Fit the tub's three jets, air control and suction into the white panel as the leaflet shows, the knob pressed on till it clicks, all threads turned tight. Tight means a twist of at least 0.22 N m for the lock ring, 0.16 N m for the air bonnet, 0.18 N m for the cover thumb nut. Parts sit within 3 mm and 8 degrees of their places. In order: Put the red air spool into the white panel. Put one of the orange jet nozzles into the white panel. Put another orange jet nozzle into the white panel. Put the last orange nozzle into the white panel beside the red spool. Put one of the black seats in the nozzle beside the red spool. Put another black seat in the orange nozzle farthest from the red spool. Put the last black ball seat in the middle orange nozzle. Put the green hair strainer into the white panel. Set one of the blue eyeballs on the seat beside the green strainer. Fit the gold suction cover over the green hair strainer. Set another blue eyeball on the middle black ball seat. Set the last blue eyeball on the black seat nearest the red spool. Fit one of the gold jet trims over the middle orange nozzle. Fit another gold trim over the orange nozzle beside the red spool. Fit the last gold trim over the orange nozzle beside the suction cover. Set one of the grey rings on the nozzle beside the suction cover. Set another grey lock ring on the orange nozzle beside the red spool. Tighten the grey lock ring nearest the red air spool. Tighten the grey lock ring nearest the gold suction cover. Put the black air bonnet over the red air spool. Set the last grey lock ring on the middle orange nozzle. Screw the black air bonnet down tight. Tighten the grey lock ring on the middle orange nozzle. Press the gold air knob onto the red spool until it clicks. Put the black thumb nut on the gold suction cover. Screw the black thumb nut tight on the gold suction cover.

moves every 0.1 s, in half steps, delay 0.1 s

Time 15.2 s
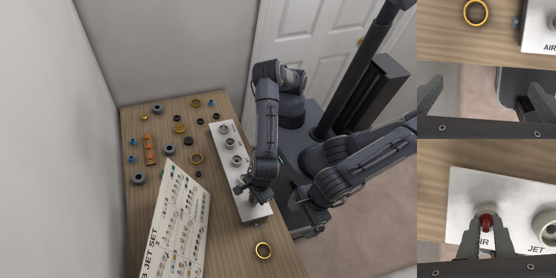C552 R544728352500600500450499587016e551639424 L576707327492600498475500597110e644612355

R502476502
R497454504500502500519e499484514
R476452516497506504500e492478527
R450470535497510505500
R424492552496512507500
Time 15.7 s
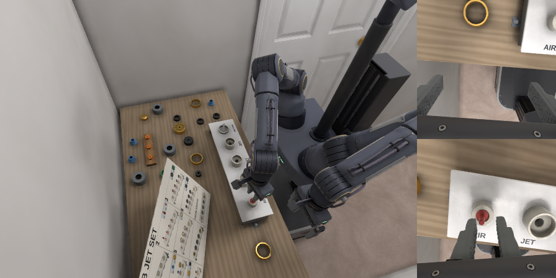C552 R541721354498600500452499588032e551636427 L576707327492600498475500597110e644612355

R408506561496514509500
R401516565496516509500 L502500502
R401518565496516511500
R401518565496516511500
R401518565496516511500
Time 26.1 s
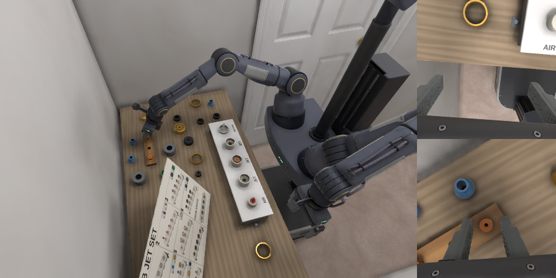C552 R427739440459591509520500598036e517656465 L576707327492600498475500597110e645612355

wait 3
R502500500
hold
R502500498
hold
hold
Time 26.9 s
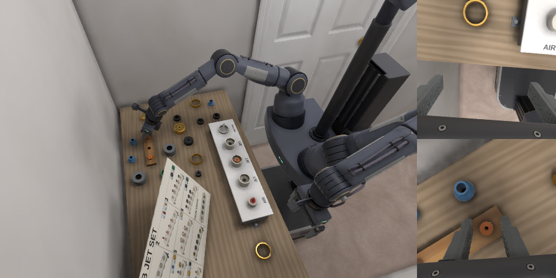C552 R426739440458591509521500598036e517657465 L576707327492600498475500597110e645612355

hold
R502508500
R504516501
R504520501
R502520500500500500464
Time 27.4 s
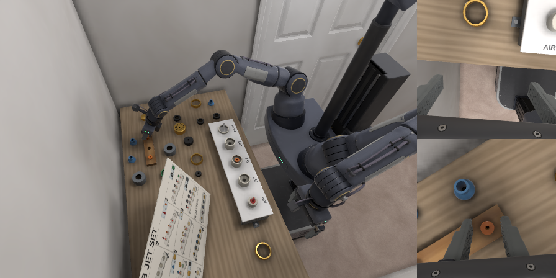C552 R427741440459591509521500598036e517658464 L576707327492600498475500597110e645612355

R502514500
hold
hold
hold
hold
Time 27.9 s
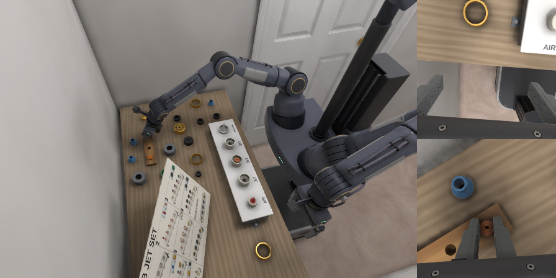C552 R427743440459591509521500598017e516659464 L576707327492600498475500597110e645612355

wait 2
R502478500 L482508517500502502460
R504456501 L460514535499504506460
R521444496500496500500 L437520557498506508460
R546452493500492500500 L425522568498508510500
R574462487500488500500 L417524575498508512460
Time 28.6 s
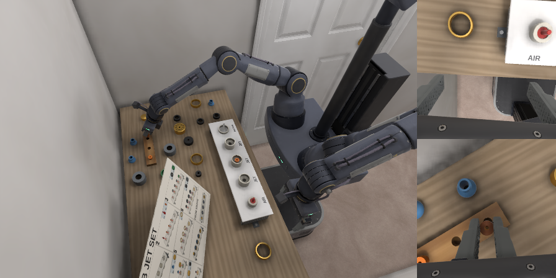C552 R429735439458590508519500598017e518654465 L567710335488599497478500597101e640611353

R595472483500486500500 L413526576497508514460
R608480481500486498500 L413526576497510514460
R610482480500486498500e556428517 L413526576500510512471
R608486479500486498500 L411524574500508512500
R608486479500486500500 L410524571500508512500
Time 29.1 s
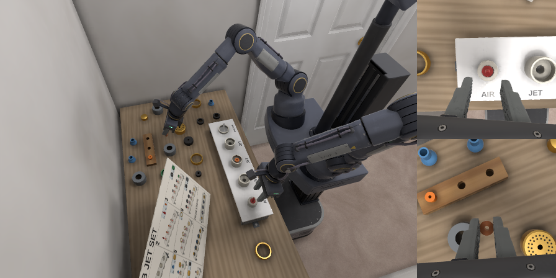C552 R454728434457590503507500600017e531633468 L544716354478598497485500599036e620610351

R610484480500486500500 L404524570499510514500
R610484480500486498500 L403524566499510514500
R610484480500486498500 L403522564500508512500
R608484479500486500500 L402522562500508512500
R608484479500486500500 L398520559499508514500
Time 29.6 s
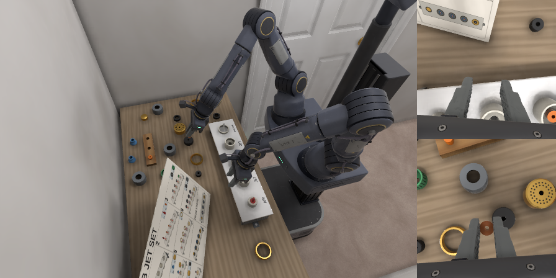C552 R482724429457590497494500600017e547620470 L519722371468595498493500600036e595612356

R606486479500486498500 L401520555499508514500
R608486481500486498500 L399520553500510512500
R608486481500486500500 L398520551500510512500
R608486479500486500500 L396518548500508512500
R602490480500486500500 L394518548501508515500
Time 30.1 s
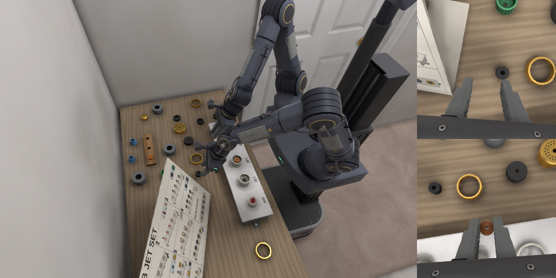C552 R509719424458590492481500598017e562611474 L493727385459591500501500600036e574620365

R581500484500488498500 L393518545501508515500
R555510489 L393518543500508512500
R530510494 L393518545500508512500
L393518545502510513500
L395516546501510515500
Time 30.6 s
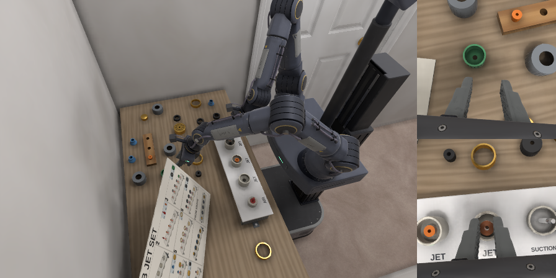C552 R525719421459591489475500597017e569609475 L466732397450587504508500600036e556634373

L393516543501508515500
L395518544502508513500
L400520541502508513500
L420522531500506510500
L447522518501504506500
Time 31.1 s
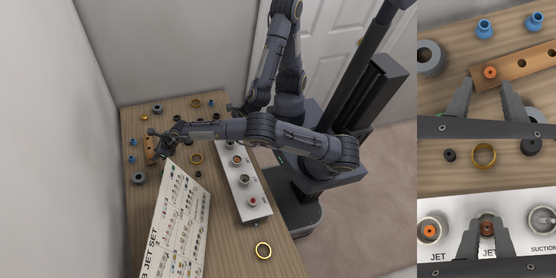C552 R525719421459591489475500597017e569609475 L439737409442581509516500599036e542656379

L474514507
hold
hold
L502500498500500502500
hold
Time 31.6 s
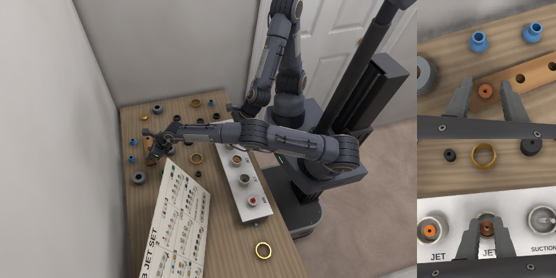C552 R525719421459591489475500597017e569609475 L434739411441580510517500599036e539666382

hold
hold
hold
R502504498
L502500498
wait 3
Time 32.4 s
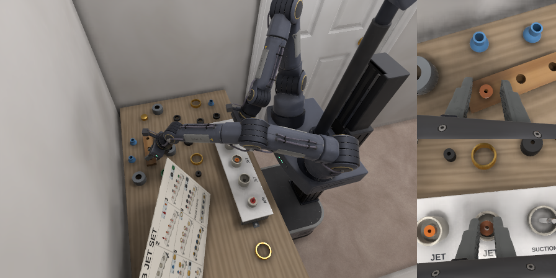C552 R525720421459591489475500597017e569609475 L434739411441580510517500599036e539665381

R504506499500498502500 L504508501
R504512499 L504516501
R504524501e487504485 L502520500
R502532500e482506478 L500518500500500500465
R502528500e488506479 L502512500
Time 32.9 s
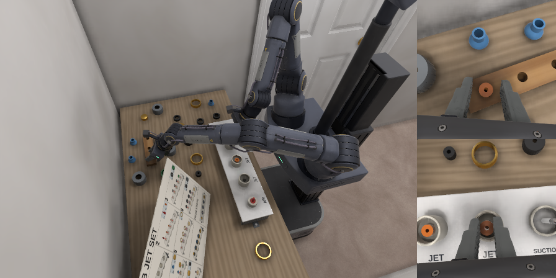C552 R525723421459590489474500597017e568609473 L434742411441580510517500599036e539667382

R502516498e496504489
R504510501 L504502499
R504510501500500500512 L502502500
R502508500
hold
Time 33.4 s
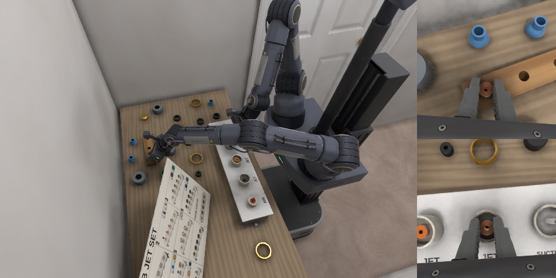C552 R525726421459590489474500597017e566610469 L434743411441580510517500599017e538667382

hold
hold
hold
hold
hold
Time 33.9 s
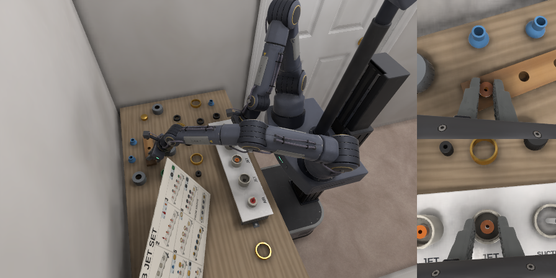C552 R525726421459590489474500597029e566610468 L434743411441580510517500599017e538668382

R494490507500504498525
R480480518503506496500
R455486540502512492500
R433504560503516486500 L502496500
R420516569503518484500 L502476500
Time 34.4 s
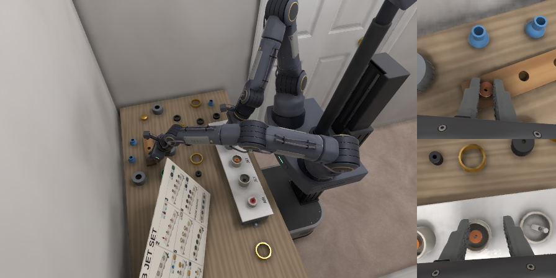C552 R518724426462592492480500598050e565610474 L434743411441580510517500599017e538668382

R418520573503518484500 L505452497500494500500
R420522571503518486500 L527444487500466500500
R420522571501518486500 L552450476500436500500
R423520568501518486500 L572464466498414500500
R425518566501518486500 L586474458498402500500
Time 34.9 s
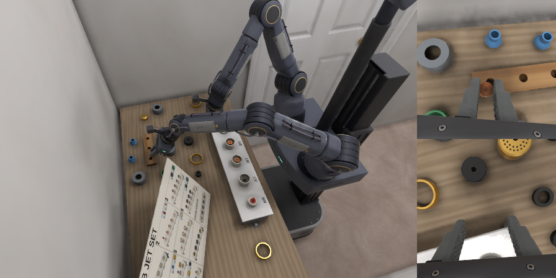C552 R497729445475597499496500600054e553615481 L441732408440580493488499599017e543655388

R421520566501518486500 L599482453498392500500
R421520568499518485500 L608484453498390500500
R419522567499518485500 L613486456498412500500
R417522569499520485500 L617484459500442500500
R419530567497520485500 L619482459500470500500
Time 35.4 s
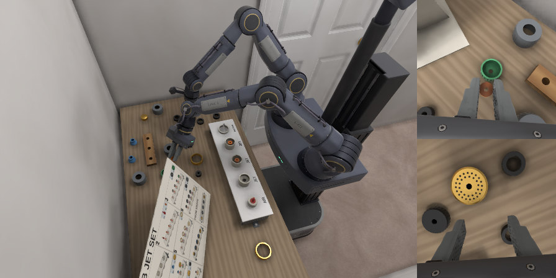C552 R476734462489599501513500599054e540626487 L467728397465580451418500557017e554647410

R426538564497518485500 L618484461
R445546548498514489500 L618484463e569424490
R466546528499510494500 L618484461
R485534511 L618484461
R495516503500502500500 L618484461
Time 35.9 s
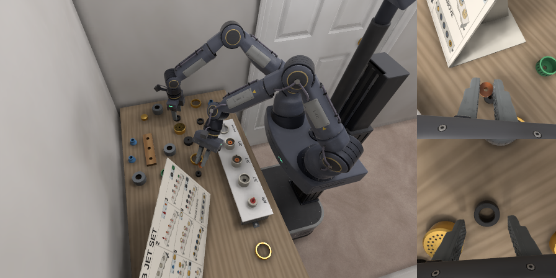C552 R461744475500600500525500597054e526642490 L496723387469580448414500551017e571628410

L616484462
L618484463
L616486462
L613488464
L598496469
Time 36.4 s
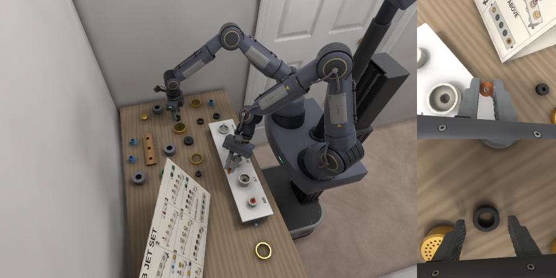C552 R461745475500600500526500597054e524644490 L525719378469580448414500551017e592614406

L570506476
L540510486
L518506493
hold
L502502498
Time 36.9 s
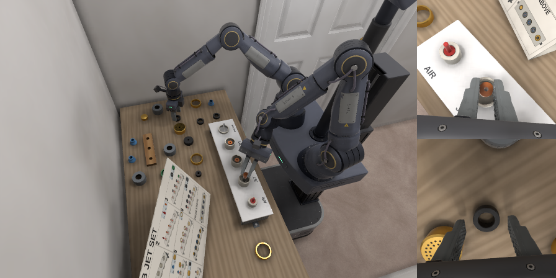C552 R461745475500600500526500597054e524644490 L537719374470580448414500551017e602610404

hold
hold
hold
R502498498
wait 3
R502508498 L502508500
R502516498 L502514500502498502500
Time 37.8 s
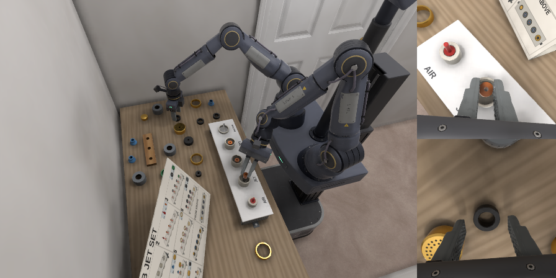C552 R461744475500600500526500597054e525643490 L537719374470580448414500551017e602610404

R502522500 L504524501
R502520500500500500460 L504530499
R502512500500500500460 L502528498
R502506498500500500460 L500518498
L502510498
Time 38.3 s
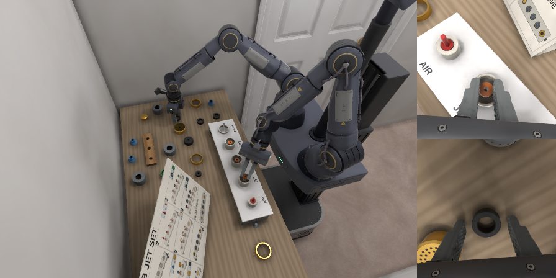C552 R461749475500600500526500597054e523646490 L538724374469580448413499550017e599613409

L502510498500500500512
R502500498502500500462
L502504500
hold
hold
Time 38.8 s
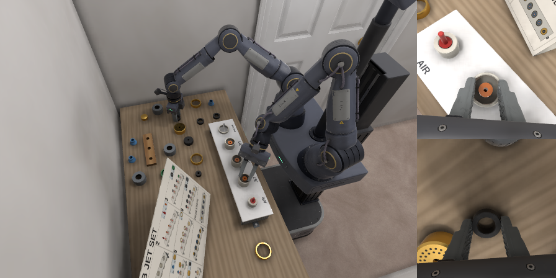C552 R461749475500600500526500597036e523646490 L537726374469580448413499550029e598614411

L502502498
hold
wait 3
R505476497500498500500 L506486493509514496500
R510454490500496500500e519474508 L511470486517528489500
R522446470500494502500 L522468472524542480500e549450328
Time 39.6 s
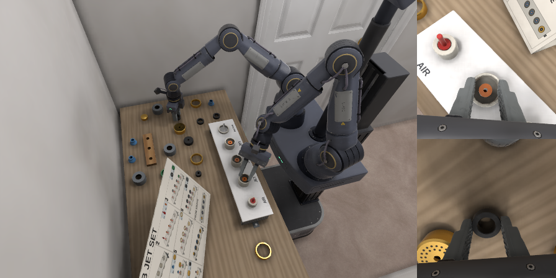C552 R461746475500600500525500597036e524645490 L538724374468582453416499555029e599613408

R535454456500492500500 L528474463526552475500e556468303
R541462447500492500500 L534478456526556471500e562490306
R544472444500492500500 L534480454522554470500e560508345
R547480442500492500500 L536482454519554467500e551514390
R549482441500490500500 L537480450517552469500e541514431
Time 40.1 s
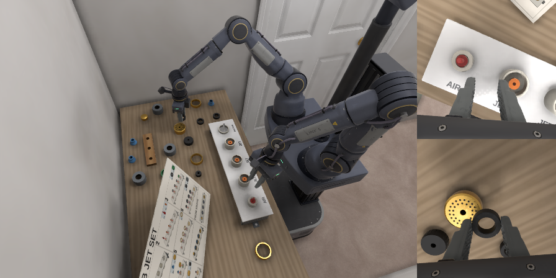C552 R470736463499600501518500598036e530635488 L545717364476596486449500586029e613606364

R557482430498490500500 L543476437511544474500e544512456
R565482419498488500500 L548472424506532481500
R571482412500488498500 L550470416502516488500
R569482412500488498500 L545470419
R569484414500488500500 L535478438
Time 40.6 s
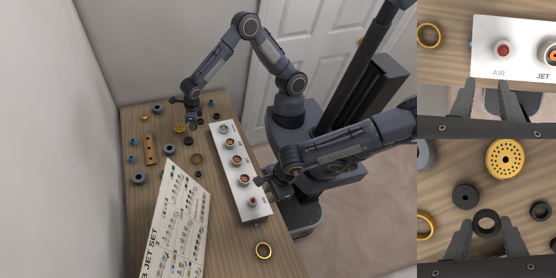C552 R485731443500600500509500600036e536628482 L556710346491600498474499597029e626609351

R571482412500486500500 L525486456
R568482416500488500500 L512494480
R569482414500488500500
R569484414500488500500
R568484416498488498500
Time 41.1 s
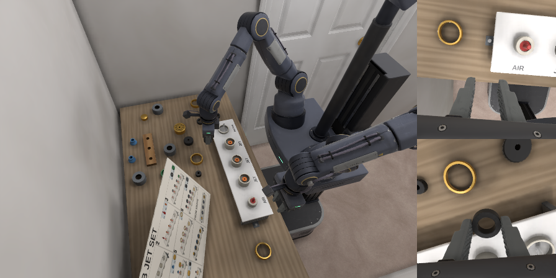C552 R501726423499600501498499600036e542623472 L560707338492600498474500597029e633611349

R571482412498486498500
R569482414500486500500
R568482416500488500500
R568482416500488500500
R571484412498488500500e514504452
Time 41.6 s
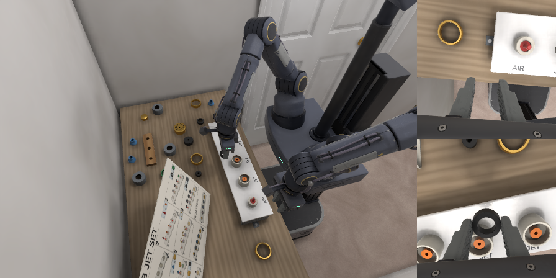C552 R520721398500600501486499599036e546621460 L560707338492600498474500597029e633611349

R569488414498488500500e512508449
R568496416500488500500e514512442
R560510425500488500500
R543526448
R524530474498496500500
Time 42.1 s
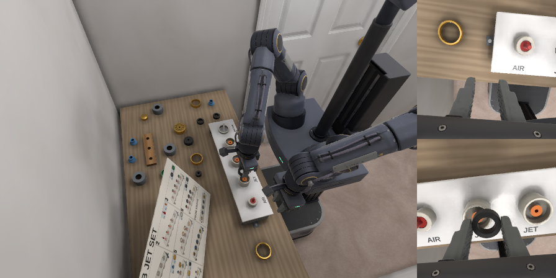C552 R537720377500600501476499597036e550624445 L560707338492600498474500597029e633611350

R509520494
R504508501
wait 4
R499502504
R499502506 L499500504
hold
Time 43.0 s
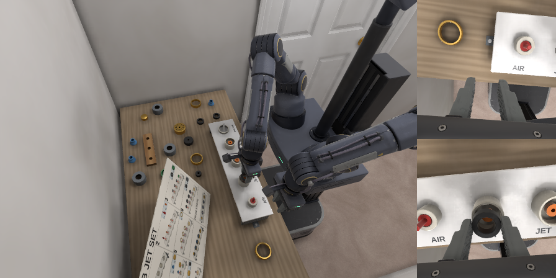C552 R538724375500600500475500597036e550626441 L560707338492600498474500597029e633611350

hold
hold
R502504502
R502510502
R502512502
R502510502
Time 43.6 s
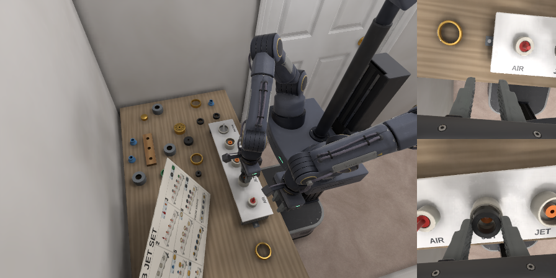C552 R538724375500600500475500597036e550626441 L560707338492600498474500597029e632611350

R502510502
R502510502
R502510502
R502508502500500500510
R502506502
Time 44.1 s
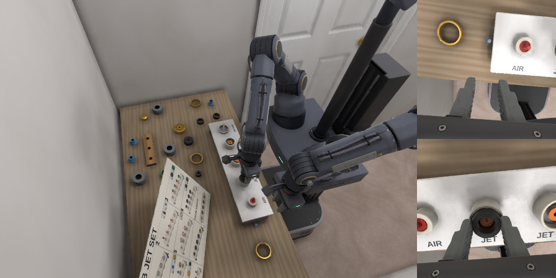C552 R538727375500600500475500597036e549627440 L560707338492600498474500597029e632611350

R502504502
hold
hold
hold
R502484513500500500507
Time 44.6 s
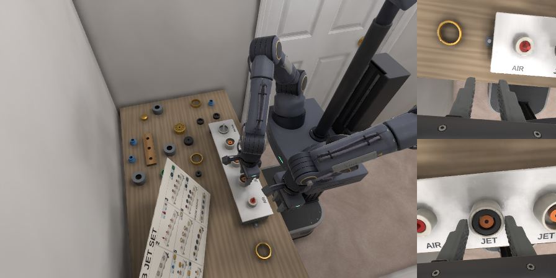C552 R538728375500600501475500597046e549627440 L560707338492600498474500597029e632611350

R505468527
R506472562498502500500
R507490595
R509502616500504500500
R510508620
